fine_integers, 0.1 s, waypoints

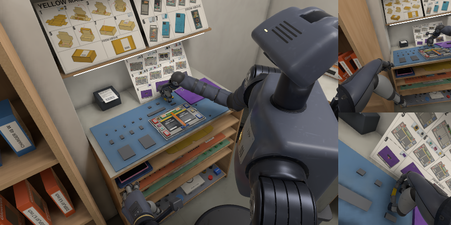R 505 -531 11, 0 0 -100, 74 -67 0, 12, tips 17 27 106, 18 64 107, 7 44 74, -10 41 65, -21 39 59. L 391 145 145, -4 -56 -83, -84 46 -27, 96, tips 15 12 123, 21 -106 124, 4 -106 125, -13 -107 122, -28 -104 102. Camera 219 468 817, 20 -73 -66, -97 -23 -4
50529,-53140,1060,-28659,-12789,33,1203,1734,2707,10609,1774,6422,10736,662,4397,7370,-984,4052,6523,-2107,3940,5906,39117,14463,14474,13049,-24100,7082,9600,1501,1198,12309,2111,-10565,12424,397,-10619,12530,-1256,-10690,12154,-2816,-10436,10223

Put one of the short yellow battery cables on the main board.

50471,-53174,1089,-28635,-12910,54,0,1734,3207,10509,1774,6022,10636,660,4394,7124,-986,4053,6279,-2051,3938,5678,39097,14541,14405,13051,-24095,7081,9600,1501,1196,12309,2111,-10564,12424,397,-10617,12530,-1256,-10691,12154,-2816,-10435,10223
